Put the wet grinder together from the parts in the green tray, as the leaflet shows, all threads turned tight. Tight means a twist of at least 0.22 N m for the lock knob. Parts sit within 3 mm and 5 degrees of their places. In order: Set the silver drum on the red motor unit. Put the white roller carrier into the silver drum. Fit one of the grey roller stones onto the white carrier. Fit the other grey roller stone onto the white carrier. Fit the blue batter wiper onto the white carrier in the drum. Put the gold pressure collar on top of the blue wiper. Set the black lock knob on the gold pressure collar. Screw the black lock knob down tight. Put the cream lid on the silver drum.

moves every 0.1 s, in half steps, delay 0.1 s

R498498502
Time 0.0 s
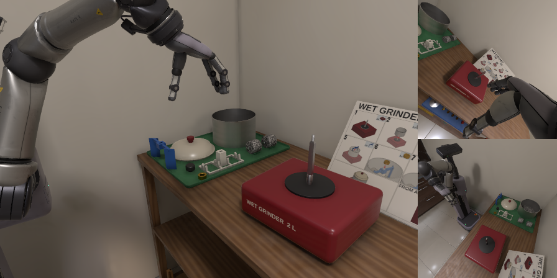C522 R490530386500600500589500545081t513490603i518589604m503590605r489590602e407512399

R498494502
R498484502e500484500
R498468500e500468500
R498450500e500452500
R496436503e501446496
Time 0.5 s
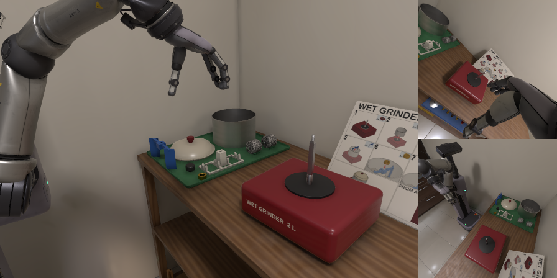C522 R490526386500600500589500545081t513490603i518589604m503590605r489590602e407510399

R498434502e501446496
R498440502e502446498
R498444502e500446500
R498446502e500446500
R498446502e500446500
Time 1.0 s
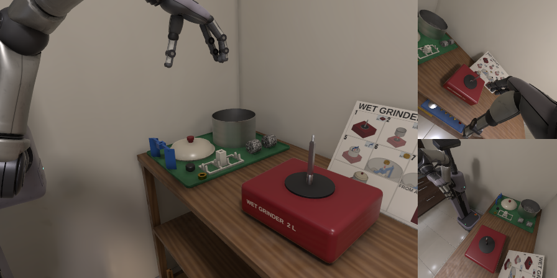C522 R490513386500600500589500545081t513490603i518589604m503590605r489590602e407498399

R498446502e500446500
R498446502e500446500
R498452502e498448502
R498464502e497454506
hold
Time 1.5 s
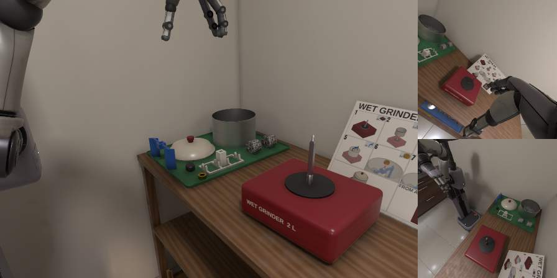C522 R490502386500600500589500545081t513490603i518589604m503590605r489590602e407486399

hold
hold
hold
hold
R498498500
R499504492498498500500
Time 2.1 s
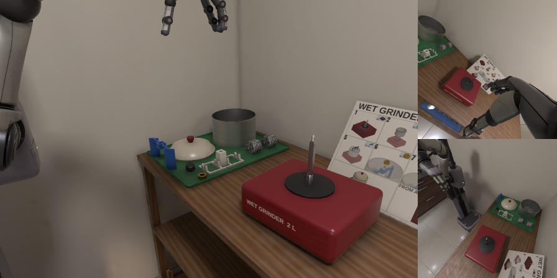C522 R490501386500600500589500545081t513490603i518589604m503590605r489590602e407483400

R504520471494494503500
R510542442489486506500
R514568409483478510500
R514596381480470513500
R510622360478460517500e561508427
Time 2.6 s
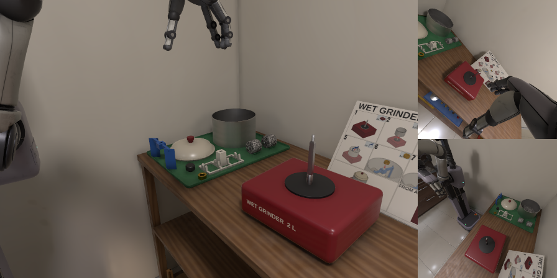C522 R492509375496600493585507552081t513490603i518589604m503590605r489590602e410483395

R498644345477452521500e568516416
R483664339479442523500e572526408
R465680339483436524500e569534398
R447688348489430526500e565544395
R429690362495428525500e559552395
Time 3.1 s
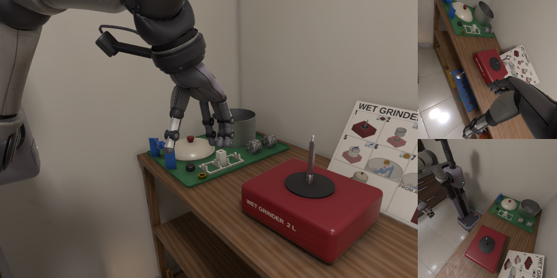C522 R489543340487596475556528578081t513490603i518589604m503590605r489590602e424486377

R417682380503426522500e551558398
R408670401509430519500e540558406
R407650422514436516500e531558417
R411628441516444512500e523554428
R424602460515454510500e517546443
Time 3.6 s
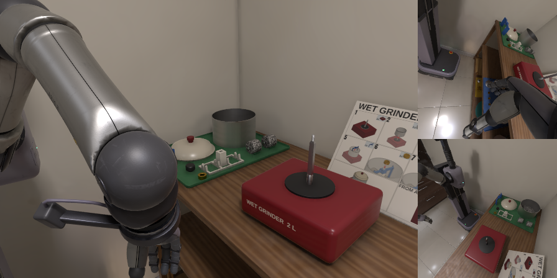C522 R472580317486595473506528596081t513490603i518589604m503590605r489590602e434498355

R442572475513466506500e511536458
R462542487508480503500
hold
hold
R498500502
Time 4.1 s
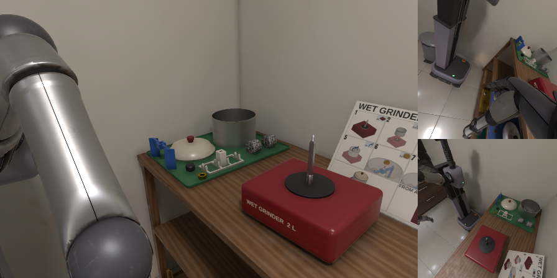C522 R462593312488597478486520597081t513490603i518589604m503590605r489590602e436504347

hold
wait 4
R499496504
hold
hold
hold
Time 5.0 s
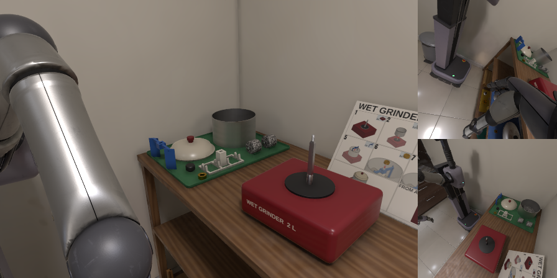C522 R462593312488597478486520597081t513490603i518589604m503590605r489590602e436504347

hold
B500500502
B501499506
B503497512
B504495519
B505494526
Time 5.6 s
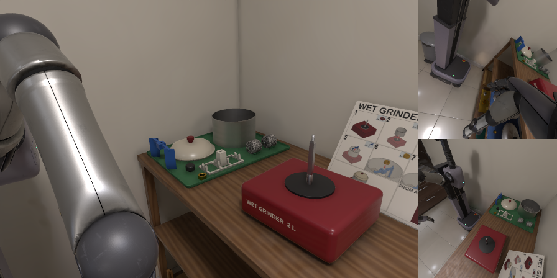C522 R464593314488597478484520597081t513490603i518589604m503590605r489590602e437504348

B506493532
B508492538
B509490544
B510489550
R500498502 B511488555
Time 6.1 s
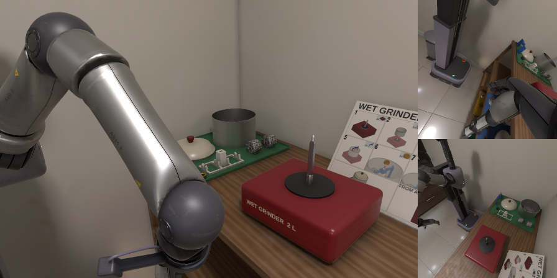C522 R477593325490597477474520594081t513490603i518589604m503590605r489590602e449504357

B512487560
B513486564
R498498502 B514485568
B515484572
B516484576
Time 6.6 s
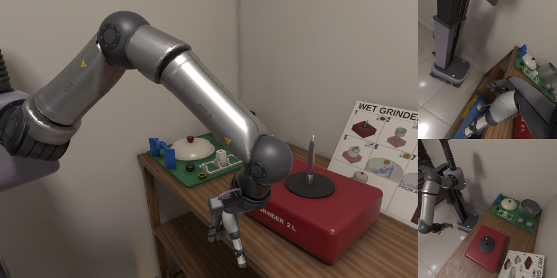C522 R503593354496597475452520585081t513490603i518589604m503590605r489590602e466504377

B516483579
B517483582
B517482584
B518482586
B518481587
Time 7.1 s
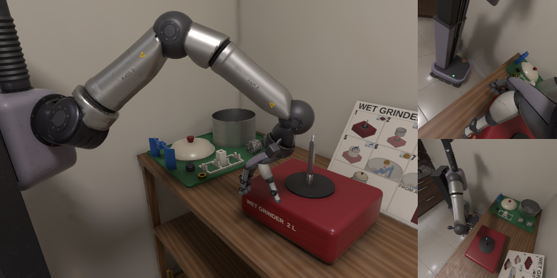C522 R523593396504597475429520568081t513490603i518589604m503590605r489590602e481504407

B518481587
B518482587
B518482587
B518482586
B518482585
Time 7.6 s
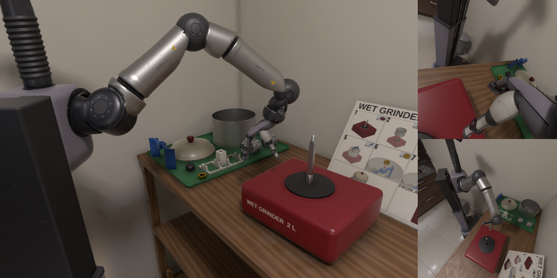C522 R530593441511597477413520544081t513490603i518589604m503590605r489590602e487504444

B518482583
B517482581
B516483578
B515484575
B514485571
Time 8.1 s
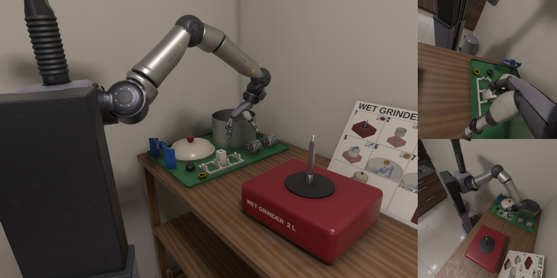C522 R523593490517597481403520516081t513490603i518589604m503590605r489590602e481504479

B514486567
B513487563
B512487558
B511488553
B510489548
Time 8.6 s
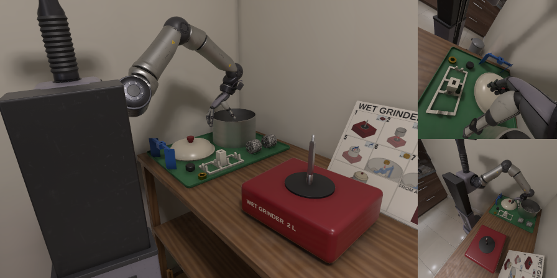C522 R504593529522597487403520489081t513490603i518589604m503590605r489590602e469504504

B508491542
B507492536
B506494530
B504495524
B503496517
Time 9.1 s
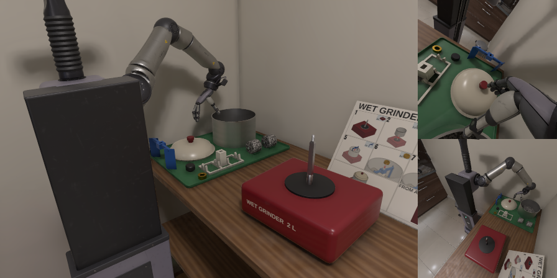C522 R490593548523597490405520475081t513490603i518589604m503590605r489590602e459504518

B502497511
hold
hold
hold
hold
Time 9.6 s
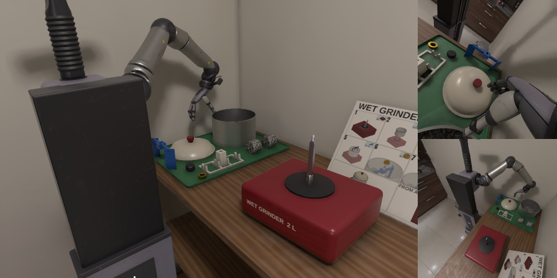C522 R486593552524597491406520471081t513490603i518589604m503590605r489590602e456504521

hold
hold
R519498520t500508501i500492501m500492500r500492500
R538496539500502500500t500512501i500488501m500488500r500488500
R551498552t500512501i500487501m500488500r500488500
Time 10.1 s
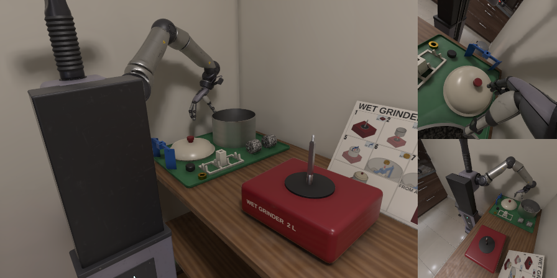C522 R488593554524597491406520471079t513493604i518585605m503586605r490586602e457505521

R551498552500504498500t500512500i500489500m500488500r500489500
R535498534500502498500t500502500i500499500m500499500r500494500
R516496516t500512500i500494500m500497500r500494500
Rt500503500i500498500m500497500r500497500
Rt500504500i500496500m500495500r500496500
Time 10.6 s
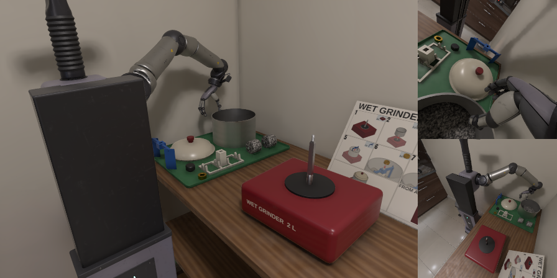C522 R496592562524597490406521473054t513508605i518573606m503575605r490572602e464514525

Rt500501500i500497500m500495500
Rt500510499i500495500m500498500
Rt502525495i500487498m500494499
R498502498t500504500i500498500m500498500r500495500
R498522500t500498501i500498500m500497500r500497500
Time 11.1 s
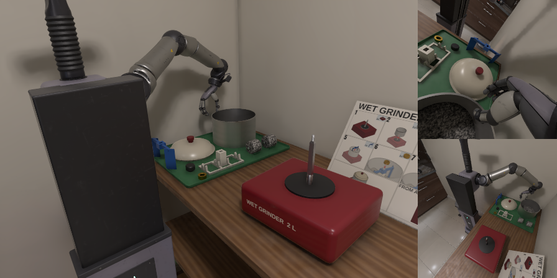C522 R496592562524597490406521473030t513523603i518562605m503568605r490569602e464515525

R498544502t499497502i500497501m500491501r500489500
R498562502i500495500m500489500r500495500
R498570502i500494500m500495500r500495500
R498574498t500504499i500496499m500498499r500496500e510546515
R498570498t501517495i500489497m500496498
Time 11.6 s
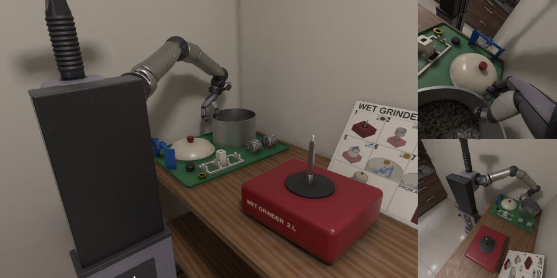C522 R496603563524597490406521473025t513521605i518558605m503559605r490561602e466520526

R498558498t499500500i500499500m500497500
R498544498t500506499i500497500m500498500
R500526498t499491502i500504501m500500501
hold
Rt500494501
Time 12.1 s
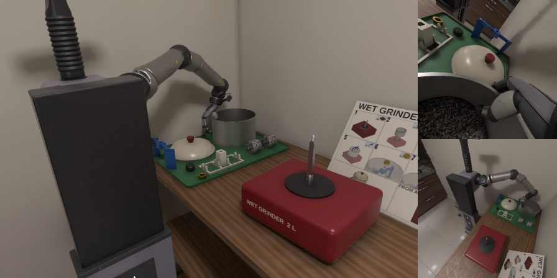C522 R496614563524597490406521473017t512526604i518555605m503556605r490557602e467527528

R498498498
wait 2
Rt500505500i500497500m500495500r500495500
hold
Rt500505500m500495500r500494500
Rt500504500i500496500m500495500r500494500
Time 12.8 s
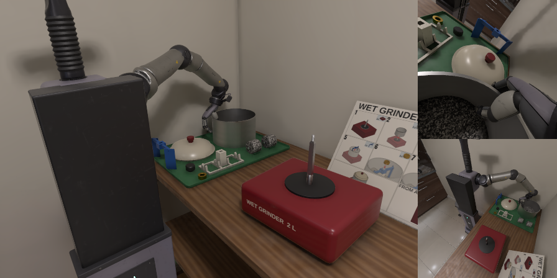C522 R496614563524597490406521473015t513526604i518554605m503552605r490553602e468528528

Rt500504500m500495500r500494500
Rt500504500i500497500m500495500r500494500
Rt500504500i500496500m500495500r500494500
Rt500504500m500495500r500495500
Rt500499500i500496500m500499499
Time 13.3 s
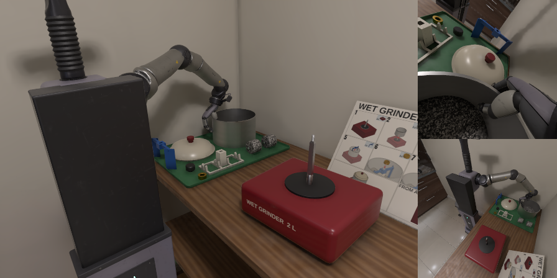C522 R496614563524597490406521473004t513531604i518549605m503546606r489545603e468528528

Ri500496500m500500499r500499499
Ri500496500
Ri500495500
Rt501515495i499493497m500496498r501497499
Rt504529486i499486492m501491496r501496498
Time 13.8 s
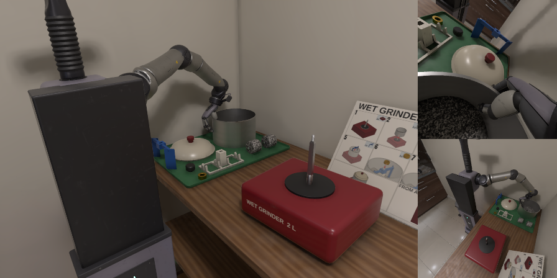C522 R496614563524597490406520473004t513530604i518546606m503546605r489544602e468528528

Rt506537477i498479487m501488494r501494497
Rt505533478r501494497
R497498496501500492500t505533479
R496498497505498479500m498488493
R494494497508496467500
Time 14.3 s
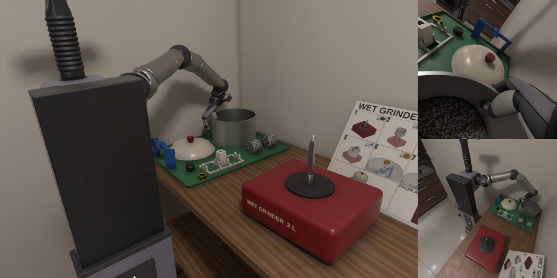C522 R496614563524597490406521473000t514535603i518544604m507545605r490543602e467528528

R492486497511494458500
R490470497511494458500
R492448497509496462500t505530481i498476486m500484491r501492496
R494420497508496473500
R496394497507498479500t504527483m501480488e443434483
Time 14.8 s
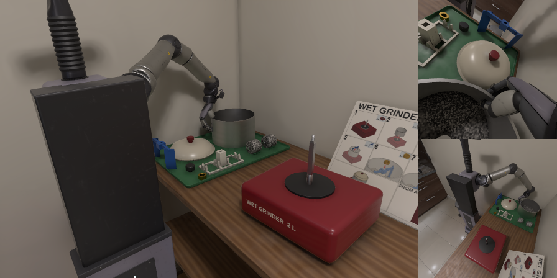C522 R496611563545589496414542471000t514538602i518549606m504551607r489547603e458518529

R494378489504502483500t505530480i498474487m500481491r501491496
R497368476504512483500
R492356459504522485500
R494362440504530487500
R494370428504536487500e452430446
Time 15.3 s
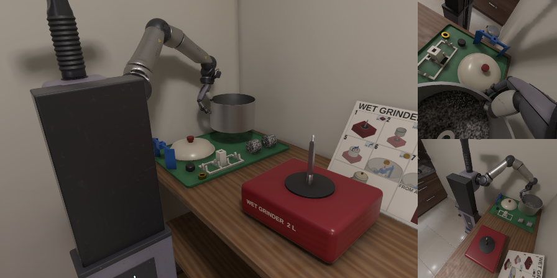C522 R495587559547588494413544477000t513538601i518550606m499552607r488548604e451504523

R496380422504538487500e451440448
R496382424502540488500t504530481i498473486m505480490r502491496
R496382426502540488500
R496382424500538488500e451458452
R496384424500538488500e439472468
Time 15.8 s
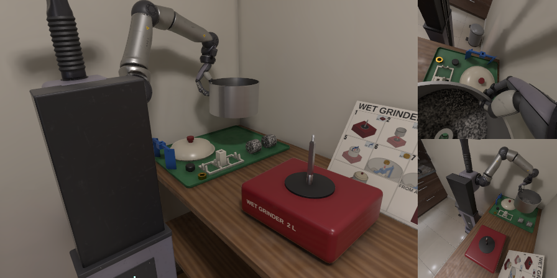C522 R495563542543588482410544503001t514538602i518550606m506553608r489548603e444490510

R494386426500536486500m498481490r501492497e440480476
R495392432498536486500e445486479
R494402440498532486500e452494490
R495420450498526486500e460500499
R496442466498516486500
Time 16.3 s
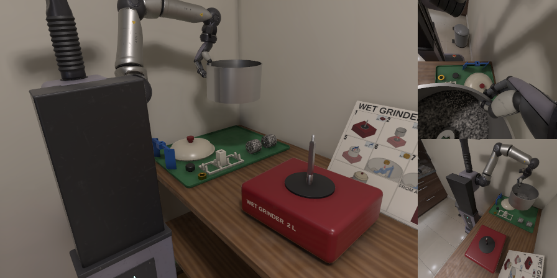C522 R495545529537589473414544525001t513538602i518550606m506553608r488549603e435484502

R494464483
R493478495496502488500
hold
Rt505530480r502491496
hold
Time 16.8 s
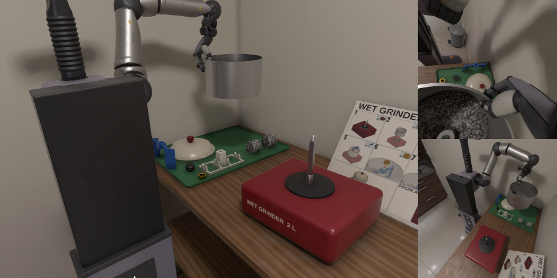C522 R495539525535589471416544531001t513538602i518550606m506553608r488549603e433484501

hold
B495502500
B487504500
B478508499
B469511499
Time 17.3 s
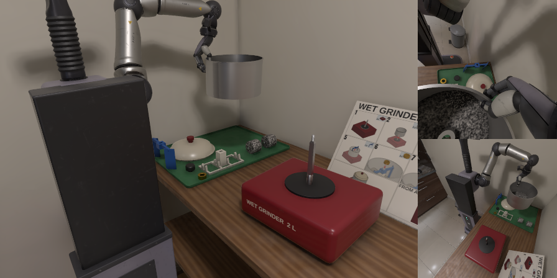C522 R495539524536589471416544531001t513538602i518550606m506553608r488549603e434484499

R498486486r502491496 B460514499
R497488490 B453516499
R497488492494502485500 B447518498
R497490496494502483500 B442520498
R496488497493500481500 B437521498
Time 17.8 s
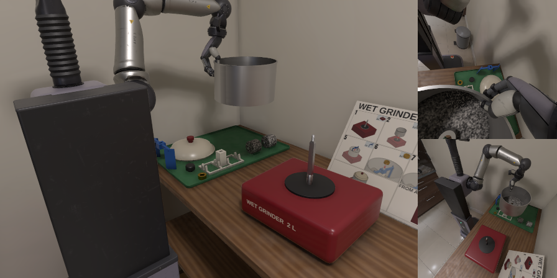C522 R502539500536589470416544531001t513538601i518550606m506553608r489550603e440484477

Rr501492497 B435522498
R495486495496500484500 B433523498
B433524498
R494488497496500486500 B435523498
R494486497496500486500 B438521498
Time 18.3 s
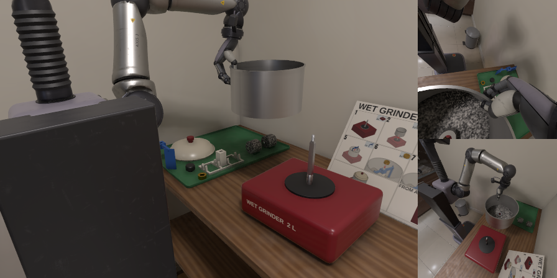C522 R514539460538587469418548532001t513538601i518550606m506553607r489550603e450484442

B441520498
B446519498
B453516498
B461513499
R491488505494500487500 B469511499
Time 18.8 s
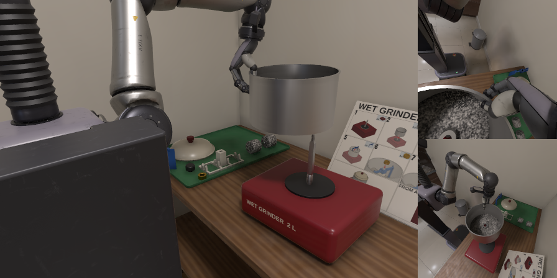C522 R524539430539587469419548532001t513538601i518550606m506553607r489550603e458484412

R491490507 B477508499
B486505500
hold
hold
hold
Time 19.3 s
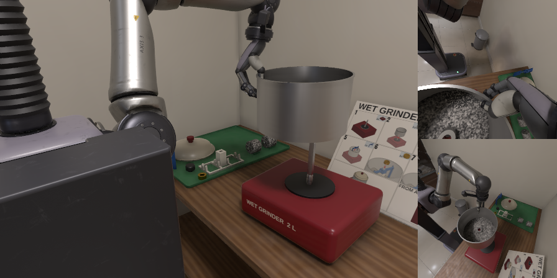C522 R526539421539586468419549532001t513538601i518550606m506553607r489550603e461485401

hold
hold
R509488507
R525492523
R546496542
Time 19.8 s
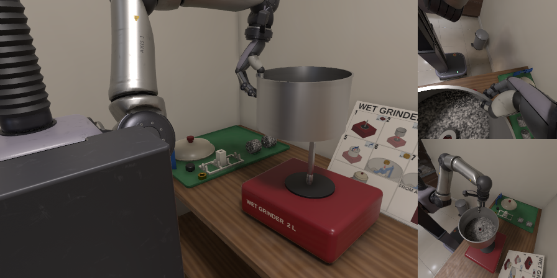C522 R526539423539586468419549532001t513538601i518550606m506553607r488550603e462485401

R557498551
R555496547e569526535
R541492537e554524529
R521486521498500486500e533518522
Re512512517
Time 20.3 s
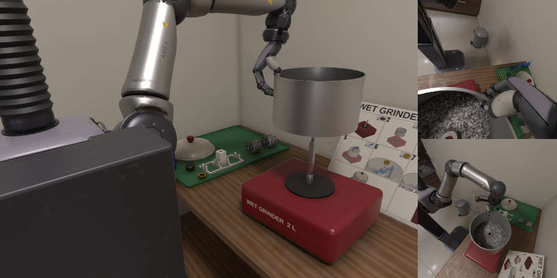C522 R538541432538586467418548532001t513538601i518550606m506553608r488551603e476489406

Re498504514
Re498504512
Re498504512
Re498504512
Re498504512
